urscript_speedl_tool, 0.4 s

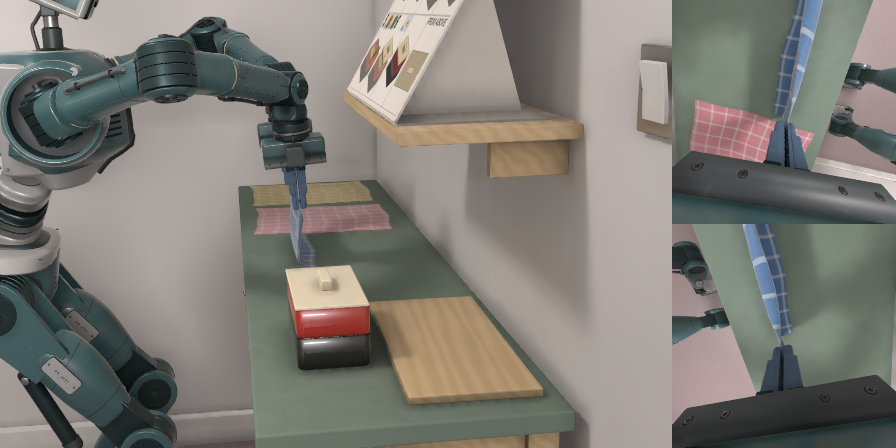R -76 352 1576, 7 99 8, 99 -8 12, 2. L -103 352 1797, 8 99 -6, -99 7 -11, 2. Base. Camera 1281, -1 24 97, 100 2 0

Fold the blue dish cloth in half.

speedl(in_tool([-0.004, -0.067, 0.051, -0.12, 0.00, -0.01]), a=5) # right
rq_move(255) # right
speedl(in_tool([-0.003, 0.069, 0.049, 0.12, 0.00, 0.01]), a=5) # left
rq_move(255) # left
set_base([0.000, 0.000, 0.000])
